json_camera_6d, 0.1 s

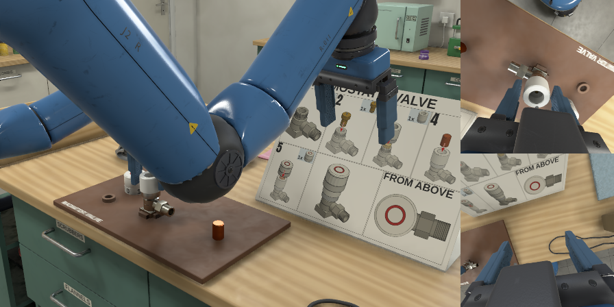R 192 -44 780, 18 83 53, 69 28 -67, 94. L -160 53 1020, -1 93 36, -91 -15 38, 53. Camera 503, 1 -93 -36
{"right": {"position": [0.192, -0.044, 0.780], "rotation": [0.704, -0.488, 0.516, 0.686, 0.283, -0.670], "gripper": 0.094}, "left": {"position": [-0.160, 0.053, 1.020], "rotation": [-0.409, 0.325, -0.853, -0.913, -0.153, 0.379], "gripper": 0.053}}

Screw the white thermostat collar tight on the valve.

{"right": {"position": [0.192, -0.044, 0.780], "rotation": [0.704, -0.488, 0.516, 0.687, 0.282, -0.670], "gripper": 0.094}, "left": {"position": [-0.160, 0.053, 1.020], "rotation": [0.055, 0.359, -0.932, -0.998, 0.011, -0.055], "gripper": 0.053}}
